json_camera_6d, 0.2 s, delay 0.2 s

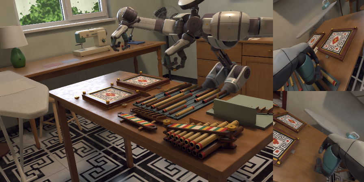R -106 -266 1784, 10 95 30, -82 25 -51, 10, tips 24 37 133, 26 80 135, 9 54 93. L 206 -111 1445, 10 95 30, 98 -14 11, 2, tips 24 -42 133, 27 -72 136, 8 -55 81. Base. Camera 1265, -10 -95 -31
{"right": {"position": [-0.106, -0.266, 1.784], "rotation": [0.559, 0.201, -0.804, -0.823, 0.248, -0.510], "gripper": 0.010, "thumb": [0.024, 0.037, 0.133], "index": [0.026, 0.080, 0.135], "middle": [0.009, 0.054, 0.093]}, "left": {"position": [0.206, -0.111, 1.445], "rotation": [-0.149, -0.281, 0.948, 0.984, -0.141, 0.113], "gripper": 0.002, "thumb": [0.024, -0.042, 0.133], "index": [0.027, -0.072, 0.136], "middle": [0.008, -0.055, 0.081]}, "base": [0.000, 0.000, 0.000]}

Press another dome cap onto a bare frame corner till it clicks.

{"right": {"position": [-0.107, -0.265, 1.784], "rotation": [0.559, 0.200, -0.805, -0.823, 0.248, -0.510], "gripper": 0.010, "thumb": [0.024, 0.036, 0.133], "index": [0.027, 0.080, 0.135], "middle": [0.009, 0.055, 0.093]}, "left": {"position": [0.179, -0.111, 1.543], "rotation": [0.162, -0.322, 0.933, 0.981, -0.046, -0.187], "gripper": 0.000, "thumb": [0.024, -0.044, 0.132], "index": [0.028, -0.069, 0.134], "middle": [0.008, -0.054, 0.082]}, "base": [0.000, 0.000, 0.000]}
